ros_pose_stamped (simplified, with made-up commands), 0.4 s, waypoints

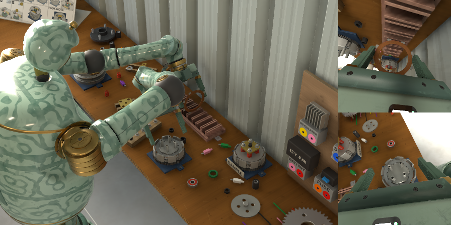R 433 -101 101, -10 -76 -65, -99 13 0, 110. L 626 22 84, 1 -64 -77, 100 0 1, 92. Base. Camera -287 -1234 1363, 41 64 -65, 82 -57 -4
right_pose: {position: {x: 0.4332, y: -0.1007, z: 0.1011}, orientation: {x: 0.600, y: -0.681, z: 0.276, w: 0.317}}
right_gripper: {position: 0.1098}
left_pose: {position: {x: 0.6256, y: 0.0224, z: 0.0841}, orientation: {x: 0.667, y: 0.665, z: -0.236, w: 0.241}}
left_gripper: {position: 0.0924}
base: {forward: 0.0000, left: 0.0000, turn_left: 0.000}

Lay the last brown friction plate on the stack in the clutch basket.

right_pose: {position: {x: 0.4479, y: -0.1607, z: 0.1285}, orientation: {x: 0.655, y: -0.675, z: 0.225, w: 0.254}}
right_gripper: {position: 0.0698}
left_pose: {position: {x: 0.6011, y: 0.0080, z: 0.1410}, orientation: {x: 0.754, y: 0.591, z: -0.159, w: 0.240}}
left_gripper: {position: 0.0870}
